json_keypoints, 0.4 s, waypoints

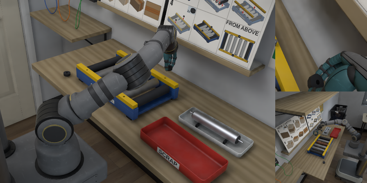R 644 89 117, 0 0 -100, 94 35 -1, 25, tips 13 20 104, 17 58 105, 3 57 105. Base. Camera -259 -650 766, 58 59 -56, 74 -68 5
{"arm": {"points": [644.3, 89.2, 237.0, 622.7, 80.9, 117.1, 664.9, 96.5, 116.9], "thumb": [12.5, 19.6, 104.4], "index": [17.4, 57.5, 105.0], "middle": [3.4, 57.0, 105.3]}, "base": [0.0, 0.0, 0.000]}

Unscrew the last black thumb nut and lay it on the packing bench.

{"arm": {"points": [669.0, -6.3, 221.6, 653.6, -7.0, 101.6, 683.8, -6.3, 101.5], "thumb": [13.7, 34.6, 100.7], "index": [17.0, 46.5, 102.1], "middle": [3.8, 50.9, 103.3]}, "base": [0.1, 0.1, 0.000]}
